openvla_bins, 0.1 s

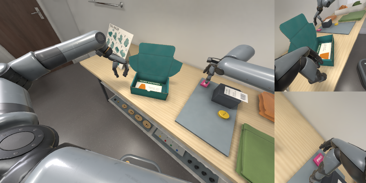R 461 -100 605, -1 66 75, 43 -68 60, 93, tips 17 -8 123, 29 101 125, 6 101 125, -17 101 121. L -99 -108 586, 2 82 57, -95 19 -24, 28, tips 17 -20 124, 25 -67 125, 6 -62 125, -15 -70 121. Base. Camera 1317, 0 -65 -76

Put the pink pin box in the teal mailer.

136 125 131 128 138 139 246 128 128 128 128 128 128 128 128 128 128 128 128 128 128 128 128 128 128 47 128 127 128 128 129 128 128 129 128 128 129 128 128 128 128
